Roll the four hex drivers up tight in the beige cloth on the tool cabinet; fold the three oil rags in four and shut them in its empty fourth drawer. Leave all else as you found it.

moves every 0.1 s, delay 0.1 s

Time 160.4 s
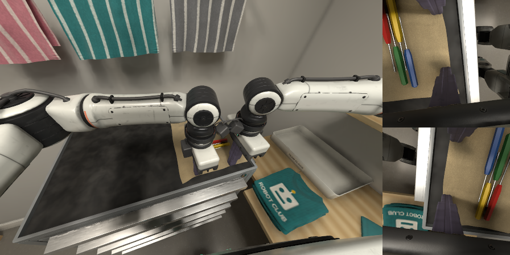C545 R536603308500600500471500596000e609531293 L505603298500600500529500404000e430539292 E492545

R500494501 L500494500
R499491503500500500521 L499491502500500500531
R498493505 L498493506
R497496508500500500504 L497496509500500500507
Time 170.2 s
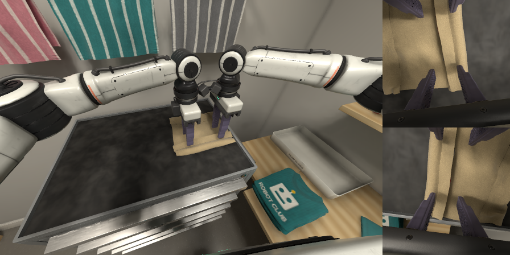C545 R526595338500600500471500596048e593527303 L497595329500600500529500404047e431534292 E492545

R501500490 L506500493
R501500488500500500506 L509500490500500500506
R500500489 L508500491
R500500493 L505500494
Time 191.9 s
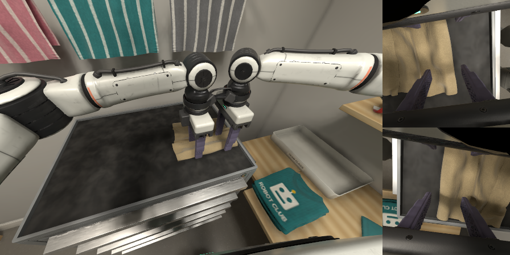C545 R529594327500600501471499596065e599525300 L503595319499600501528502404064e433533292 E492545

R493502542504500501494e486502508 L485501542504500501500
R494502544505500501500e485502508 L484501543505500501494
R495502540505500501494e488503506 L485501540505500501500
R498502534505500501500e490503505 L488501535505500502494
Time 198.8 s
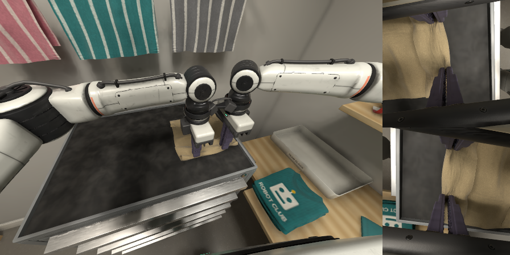C545 R531600322500600501471499596008e602527298 L504600314500600501529501404004e432536292 E492545

R504502492 L502502493
R503502493 L501502494
R502502496 L501502496
R501502498
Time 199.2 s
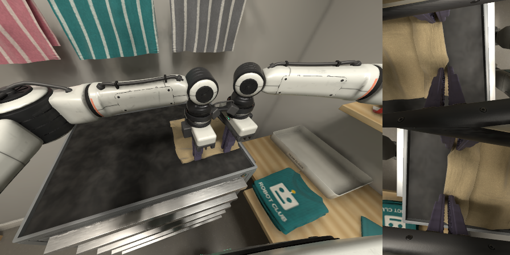C545 R532600319500600500471500596008e603527297 L505600311500600500529500404008e432536292 E492545

hold
R500500500
hold
hold
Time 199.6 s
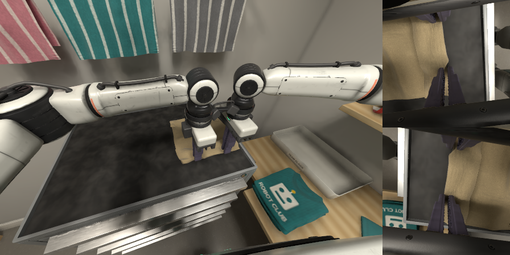C545 R532601319500600500471500596008e603527297 L505600311500600500529500404008e432536292 E492545

hold
hold
hold
R500498500 L500500500
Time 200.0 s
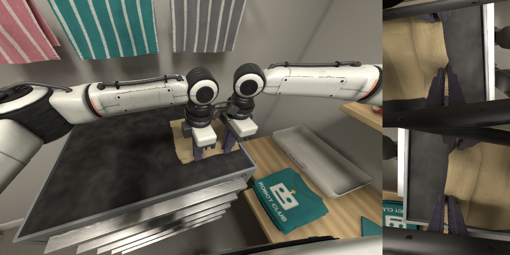C545 R532601319500600500471500596008e603527297 L505600311500600500529500404008e432536292 E492545

R500497501 L500499500
R499496502 L499498502
R499495504 L498497504
R498497507 L498497507
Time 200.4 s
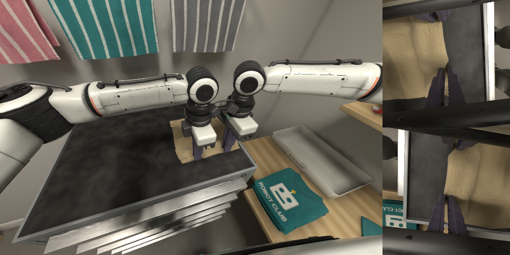C545 R532599320500600500471500596008e603527297 L505599312500600500528500404008e432536292 E492545

R497500509 L498499509
R497502508 L498502508
R498504506 L498505506
R499505503 L499505503e500498500
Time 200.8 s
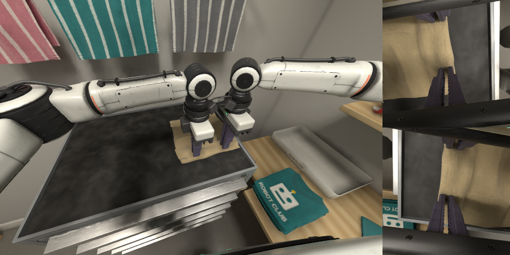C545 R531599323500600500471500596008e601527298 L504600315500600500529500404008e432536292 E492545

R500504501 L500504501
R501502499 L500503499
R501502498 L500503498
R502502496 L501503495
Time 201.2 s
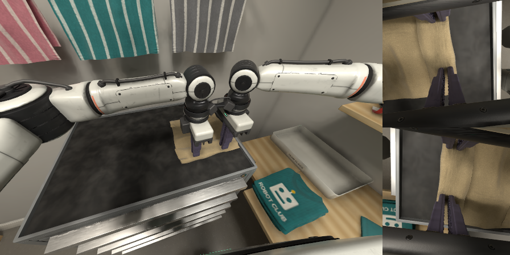C545 R531600323500600500471500596008e601528299 L504600315500600500529500404008e432536292 E492545

R503502493 L502503493
R503502492 L502503492
R503502492 L503503492
R504502492 L503503492
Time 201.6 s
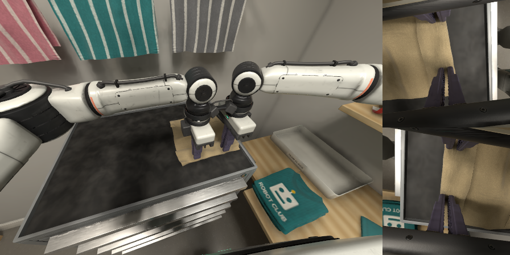C545 R532600320500600500471500596008e603528297 L505600312500600500529500404008e432536292 E492545

R504502492 L502503491
R504502492 L502503491
R503502492 L502503492
R503502492 L502503492
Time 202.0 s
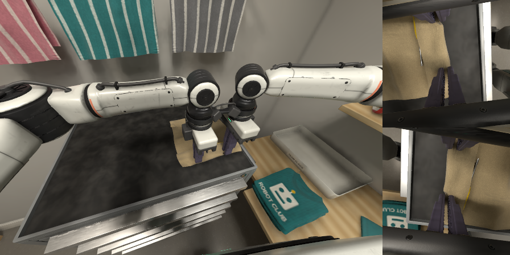C545 R533600317500600500471500596008e604528296 L506600309500600500529500404008e432536292 E492545

R503501492 L503503491
R503500492 L503503491
R502500493 L502503492
R502500495e504496497 L501503494
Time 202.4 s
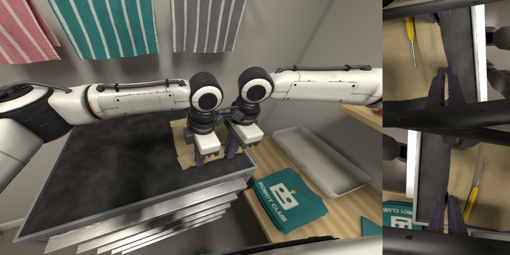C545 R534601313500600500471500596008e606528295 L507600305500600500529500404008e433536292 E492545

R501500497 L501503496
hold
hold
L500503499
